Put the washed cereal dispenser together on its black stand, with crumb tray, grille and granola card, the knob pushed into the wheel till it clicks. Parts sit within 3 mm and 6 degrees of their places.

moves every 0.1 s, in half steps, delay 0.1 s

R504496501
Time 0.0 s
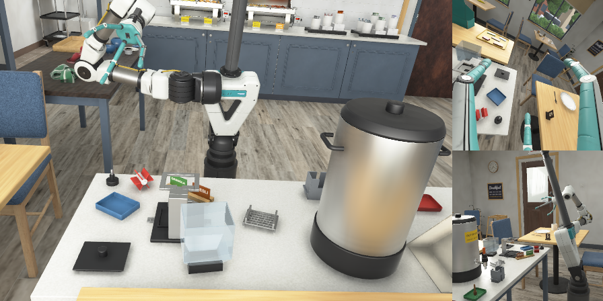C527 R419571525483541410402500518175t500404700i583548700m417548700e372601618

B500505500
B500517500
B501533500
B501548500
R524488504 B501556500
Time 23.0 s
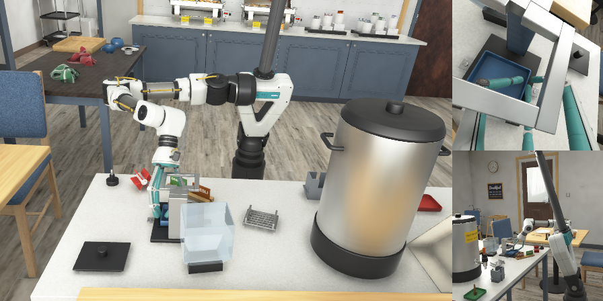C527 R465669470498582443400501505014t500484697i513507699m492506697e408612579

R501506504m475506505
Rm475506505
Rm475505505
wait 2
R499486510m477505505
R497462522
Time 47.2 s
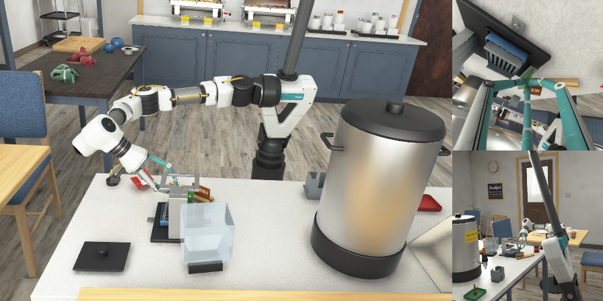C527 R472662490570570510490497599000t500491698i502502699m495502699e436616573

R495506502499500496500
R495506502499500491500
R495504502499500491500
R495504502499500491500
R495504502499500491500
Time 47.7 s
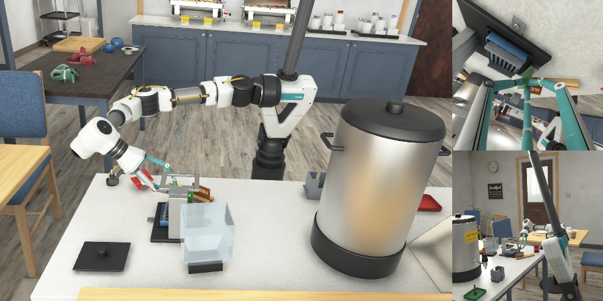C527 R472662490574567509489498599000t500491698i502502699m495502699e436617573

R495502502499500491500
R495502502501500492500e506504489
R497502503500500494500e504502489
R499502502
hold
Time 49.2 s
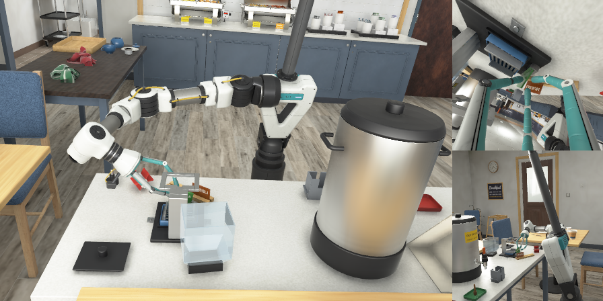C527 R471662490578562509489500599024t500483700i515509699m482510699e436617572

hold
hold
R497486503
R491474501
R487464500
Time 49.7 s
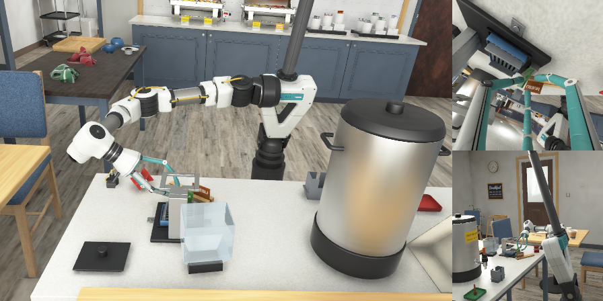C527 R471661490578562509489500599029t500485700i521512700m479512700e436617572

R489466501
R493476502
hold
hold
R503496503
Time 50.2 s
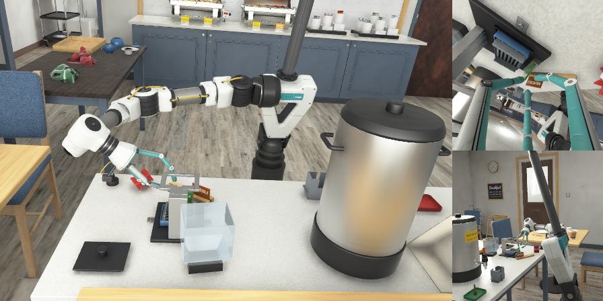C527 R468656490578562509489500599029t500485700i521512700m479512700e436616571

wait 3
B500498500
B499491500
B498480500
B497469500
B496459500
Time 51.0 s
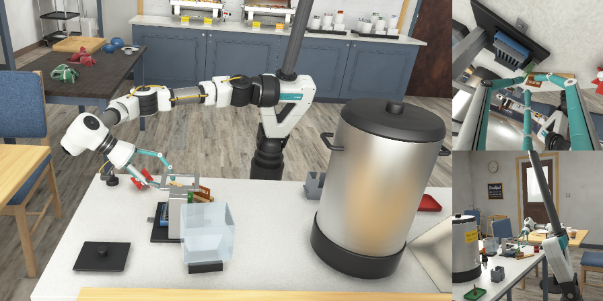C527 R466655490578562509489500599029t500485700i521512700m479512700e433617571

B495451500
B494445500
B493441500
B493438500
B493438500
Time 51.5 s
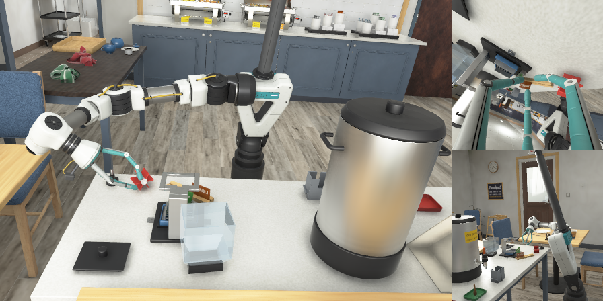C527 R439656489578562509489500599029t500485700i521512700m479512700e407617569

B494439500
B494442500
B495447500
B495454500
B496462499
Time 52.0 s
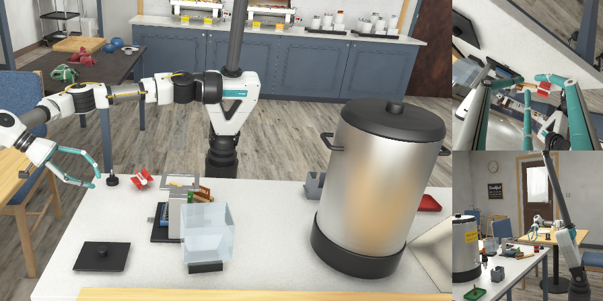C527 R407656487578561509489500599029t500485700i521512700m479512700e376617568

B497472499
B498483500
hold
hold
hold
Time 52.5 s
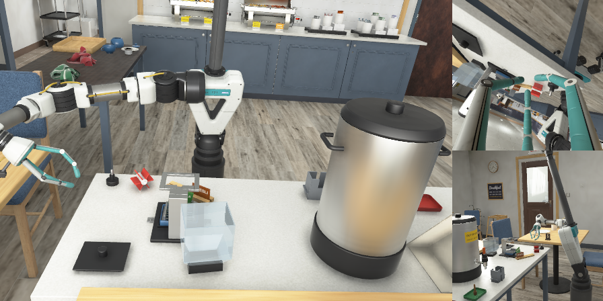C527 R395656487578561509489500599029t500485700i521512700m479512700e363616569

hold
hold
R501500503498500499500t500496500i496498500m504498500 B500500500
R523496508492494499500t500490500i501501500m499501500
R552492516481486500500t500490500i503501500m497502500
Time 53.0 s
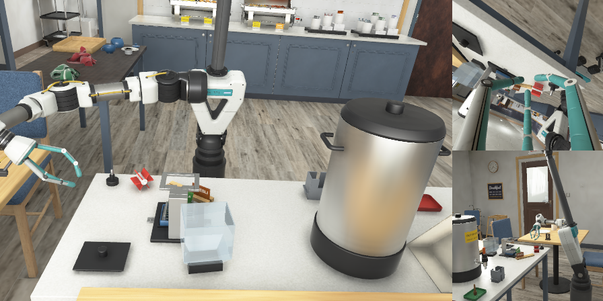C527 R396656487578562509489500599029t500483700i520512700m480512700e363616568

R589490524468476500500m496502500
R616488532456468498500
R639486538449460495500
R651484540444458496500
R658484540442456495500
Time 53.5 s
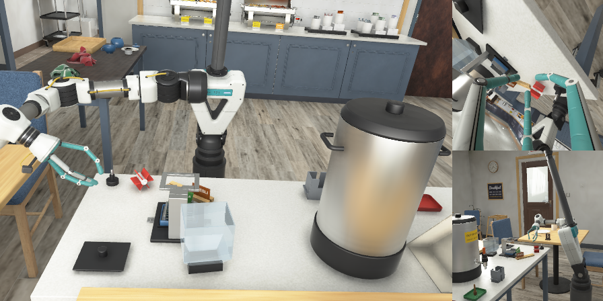C527 R414655491577563508471523593040t500474700i523513700m477513700e360614576

R660484540442454497500
R661484541442454497500
R661486541442454497500
R660486540444454496500
R660486540444454496500e516514455
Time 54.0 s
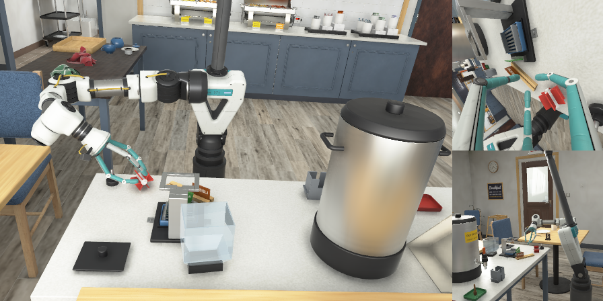C527 R448652499575565506445558560040t500474700i523513700m477513700e360613577

R660486538444452497500
R661486537442452497500
R660488534442452497500
R661490530444452497500
R662488526444452497500e568526388
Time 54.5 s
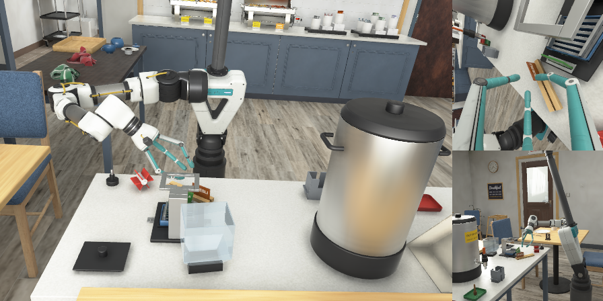C527 R483650506574567505433574509040t500474700i523513700m477513700e366618563

R663488525443450499500
R662490520443450499500
R663490518443450499500
R664490516443450499500e621506389
R662492514443450499500e631498397
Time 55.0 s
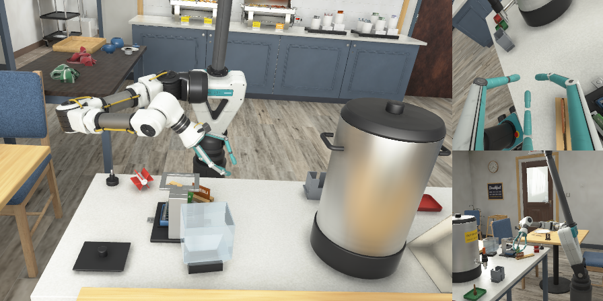C527 R518649511572569504441566453040t500474700i523513700m477513700e385623536

R662490514443450499500e638492408
R662492514443450499500e644490419
R663490512443448499500e651486431
R661492511443448499500e653482443
R655492511447450501500
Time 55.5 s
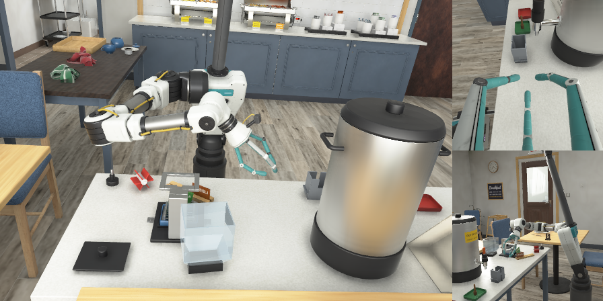C527 R553647513571570503467536413040t500474700i523513700m477513700e417620515

R642494511451454500500
R617492511460462501500
R588494509468472500500
R551496505
R522496503492494499500
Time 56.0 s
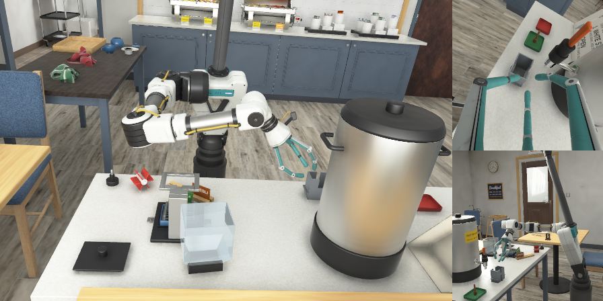C527 R582646514569572502499504400040t500474700i523513700m477513700e446616508

hold
hold
hold
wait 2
R501500503
R500500500
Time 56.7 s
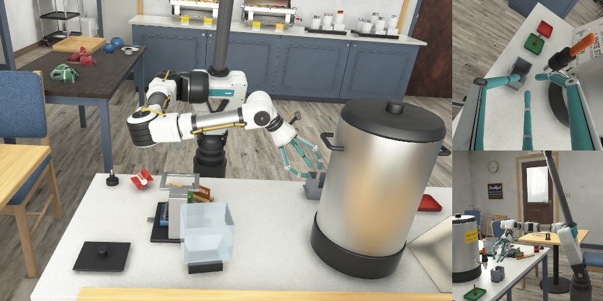C527 R585646514569572501502500400040t500474700i523513700m477513700e449615507

hold
hold
hold
Rt500492500
Rt500487502
Rt500486502
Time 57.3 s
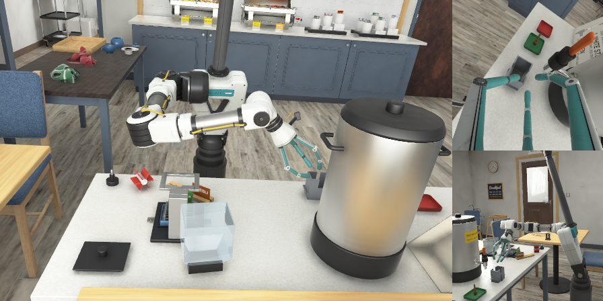C527 R584646514569572501502500400041t500471700i523513700m477513700e448616508

Rt500486501
Rt500486501
Rt500486500
Rt500488500
Rt500491499
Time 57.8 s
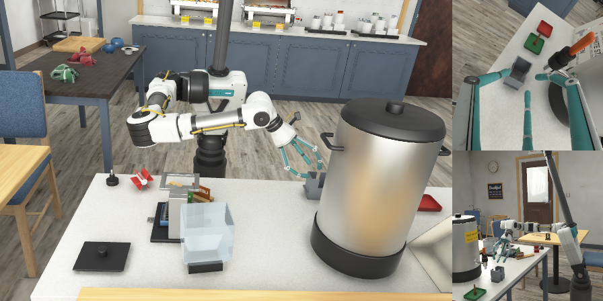C527 R584646514569572501502500400058t500446702i523513700m477513700e448616508

Rt500491498
Rt500492498
Rt500494499
Rt500497499
hold
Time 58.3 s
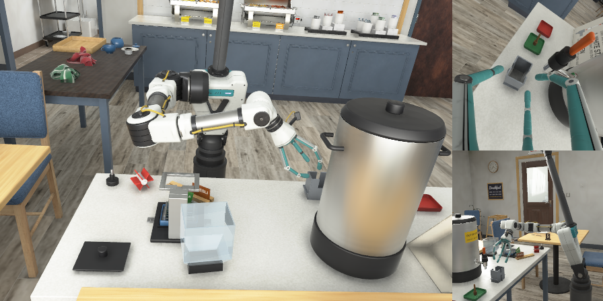C527 R584646514569572501502500400067t500432700i523513700m477513700e449616508

R503500503
R508510503
R513520505499500497500
R516532503
R516536503
R514540503
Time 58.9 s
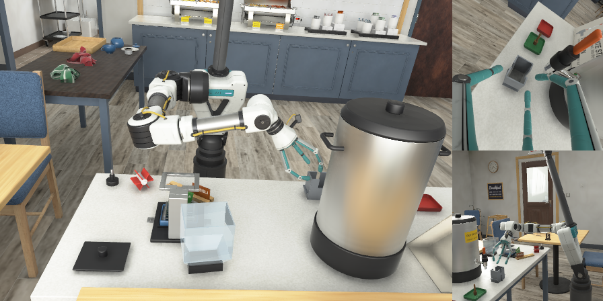C527 R586649514570571501502500400068t500431699i523513700m477513700e449618508

R514540503
R514542503
R514538503
R509526503
hold
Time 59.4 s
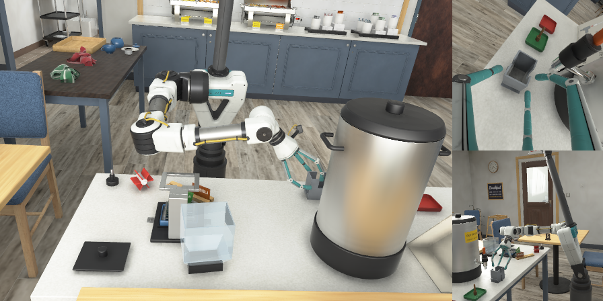C527 R589658514570571501502500400068t500431699i523513700m477513700e451623508

hold
hold
hold
Rt500522500i487493500m512493500
hold
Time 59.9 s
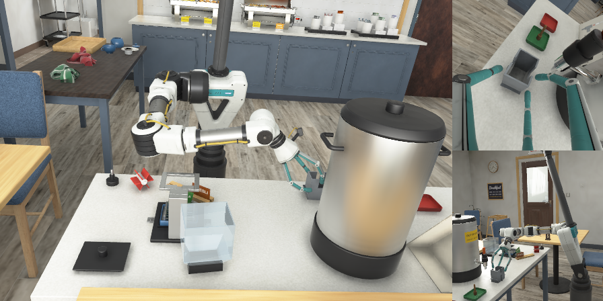C527 R589660514570571501502500400067t500432699i523513700m478513700e451624508

Rt500516500i487493500m513493500
Rt500516499i488491498m513490498
Rt500521499i486488497m513487497
Ri490488497m509488497
Ri493489497m505488497
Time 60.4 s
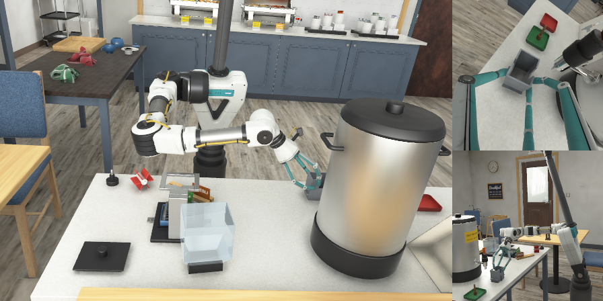C527 R589660514570571501502500400041t500446700i510509702m490510702e451624508

Ri495489497m504488497
Ri496489498m503488498
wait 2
R499476502
R494452504499504502500
R473438512500518500500
R450444521500532500500
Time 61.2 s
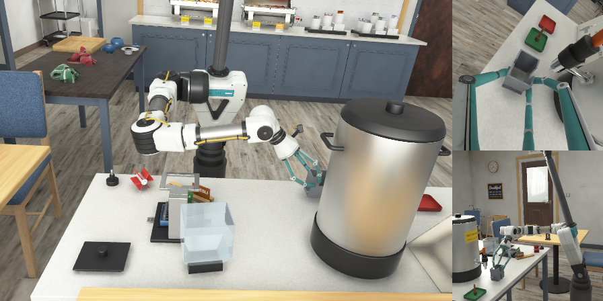C527 R589656514570571500500500400042t500447700i510510703m489510703e451622508

R436456520500542500500
R433464517500546500500
R437470512502546501500
R440472507502548501500
R444472504502548501500
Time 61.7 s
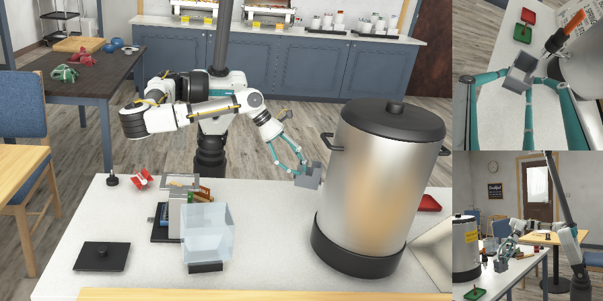C527 R575647516567571479470500405042t500447700i510510703m489510703e443610508

R449472501500548500500e494448504
R451474500500546500500
R452474498499546502500
R452474498499548502500
R454472497499548502500
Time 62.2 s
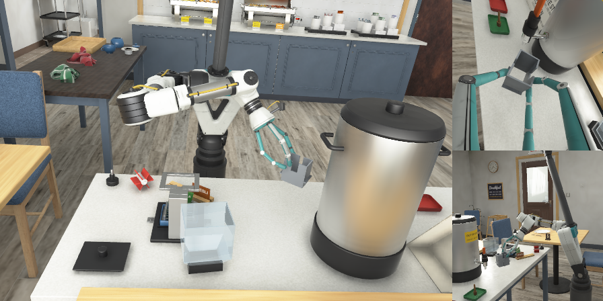C527 R562642514556571457438500421042t500447700i510510703m489510703e442599509

R454474497500548500500
R455474495500548500500
R456474493500548500500
R458474494499548502500
R460474494499546502500e526454511
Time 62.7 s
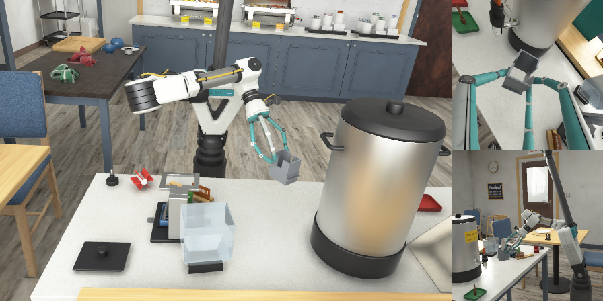C527 R551636512537571440415501448042t500447700i510510703m489510703e448590510

R458474494499546502500e521432520
R458474494500548500500e515410531
R456474493500548500500e510402537
R458474492500548500500
R458474492500546500500e509406548
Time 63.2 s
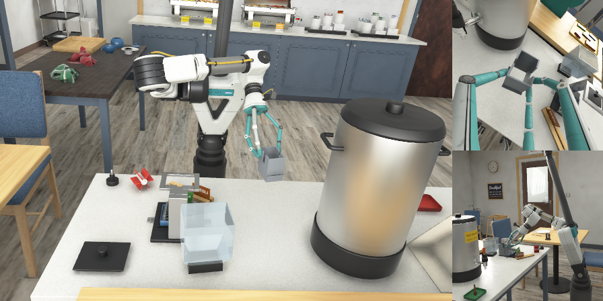C527 R540631509514571431402501481042t500447700i510510703m489510703e453574515

R459476490502548501500e508400556
R457472489500548500500e508396564
R458472492500548500500e510424552
R458476488500546500500e509454535
R458476488500546500500e509458535
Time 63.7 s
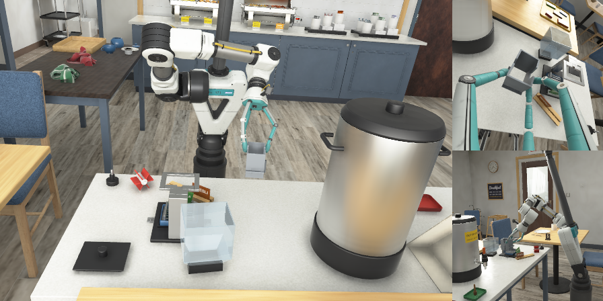C527 R528626507489571431401501517042t500447700i510510703m489510703e456554526

R458474488499546502500e509464530
R460474488499548502500e509470524
R460474488500548500500e507482515
R458476488500548500500e506480519
R456474487500546500500e504480520
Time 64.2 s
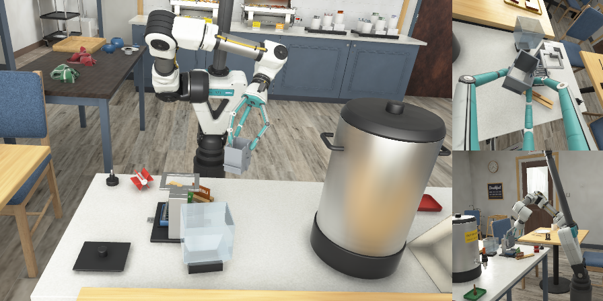C527 R517621504465572439413500550042t500447700i510510703m489510703e458546533

R457474485499546502500e503484516
R457476485499546502500
R455480484499548502500e503496503
R455482484500548500500e502488511
R455484484498548499500e501490511
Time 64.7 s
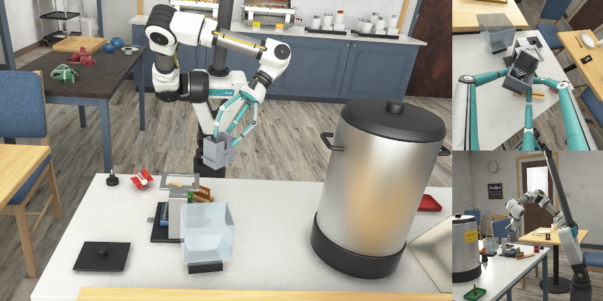C527 R506617501446572456436500577042t500447700i510510703m489510703e459543536

R455486484498546499500e497500501
R453492482499546502500e494512487
R452496479499546502500e494518481
R452500481499546502500e488520479
R452504481500546500500e488520479
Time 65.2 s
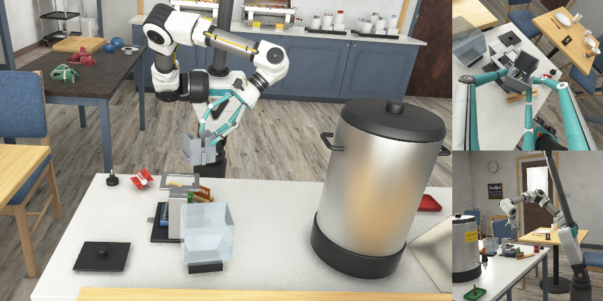C527 R495615499434572477467500594042t500447700i510510703m489510703e458542536

R452510473500544500500e489518482
R456514462499540502500e498520482
R473518438499526502500e512528477
R491520416e528538469
R503516417e531538471
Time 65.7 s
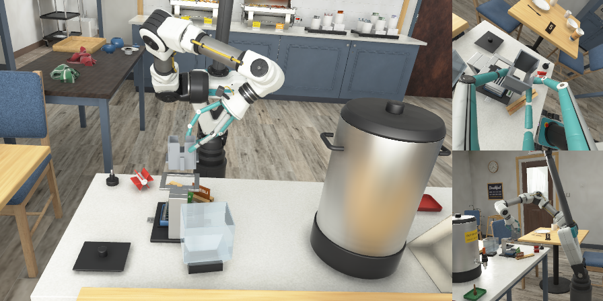C527 R485618491430571497495499600042t500447700i510510703m489510703e457546532

R506512434e529532476
R506506460
R503502478
R503498492
R503498499498500499500
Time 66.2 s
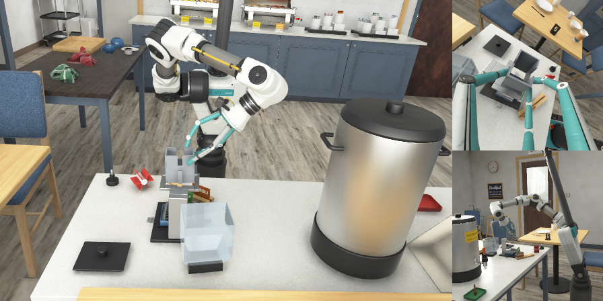C527 R485621479430571497496499600042t500447700i510510703m489510703e461552528

hold
hold
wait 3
R504498499502504505500e524508498
R508500496506508508500e543512498
hold
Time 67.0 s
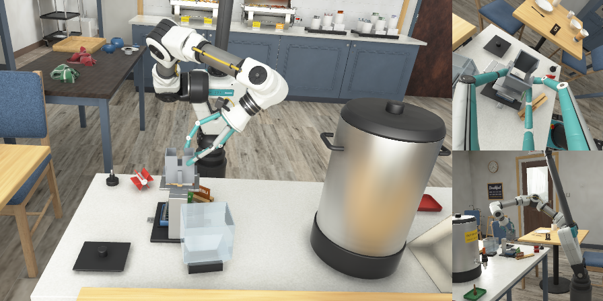C527 R486621478429571498497499600042t500447700i510510703m489510703e462552528

R506500500
R501500503500502500500
hold
R501504503
R501508503
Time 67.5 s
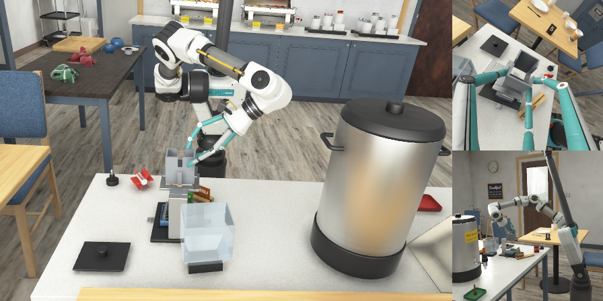C527 R486622478428569502500497600042t500447700i510510703m489510703e467553528

R501512504
R501514503
R501516503
R503516503
R503516503
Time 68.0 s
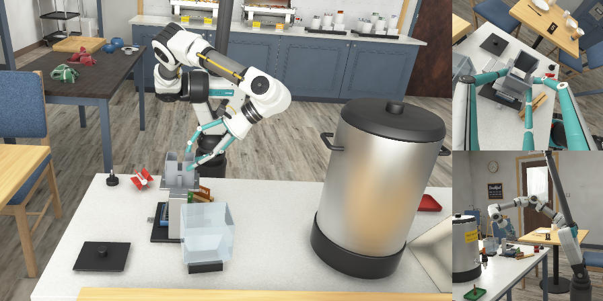C527 R486625478428569502500497600042t500447700i510510703m489510703e466554527

R501514503
R501510503
hold
R501500503
hold
